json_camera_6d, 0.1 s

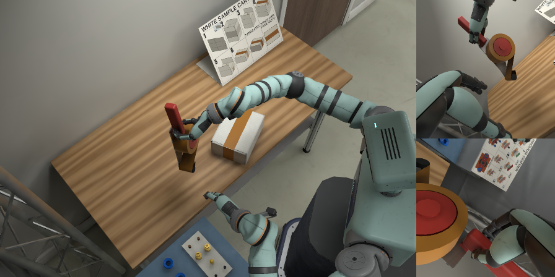R -89 -32 1158, -82 -10 56, -35 86 -36, 16, tips 12 23 105, 16 53 105, 3 52 105. L 35 201 1112, -21 25 94, 69 72 -4, 78, tips 13 6 105, 18 -84 106, 3 -85 106. Base. Camera 1419, -4 -49 -87
{"right": {"position": [-0.089, -0.032, 1.158], "rotation": [0.450, 0.499, 0.741, -0.354, 0.861, -0.365], "gripper": 0.016, "thumb": [0.012, 0.023, 0.105], "index": [0.016, 0.053, 0.105], "middle": [0.003, 0.052, 0.105]}, "left": {"position": [0.035, 0.201, 1.112], "rotation": [0.690, -0.645, 0.327, 0.691, 0.722, -0.035], "gripper": 0.078, "thumb": [0.013, 0.006, 0.105], "index": [0.018, -0.084, 0.106], "middle": [0.003, -0.085, 0.106]}, "base": [0.000, 0.000, 0.000]}

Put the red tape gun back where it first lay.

{"right": {"position": [-0.091, -0.033, 1.158], "rotation": [0.449, 0.498, 0.742, -0.354, 0.861, -0.364], "gripper": 0.001, "thumb": [0.013, 0.050, 0.094], "index": [0.017, 0.033, 0.097], "middle": [0.004, 0.046, 0.102]}, "left": {"position": [0.034, 0.201, 1.112], "rotation": [0.691, -0.645, 0.327, 0.691, 0.722, -0.035], "gripper": 0.078, "thumb": [0.013, 0.006, 0.104], "index": [0.018, -0.083, 0.106], "middle": [0.003, -0.084, 0.105]}, "base": [0.047, -0.003, 0.032]}
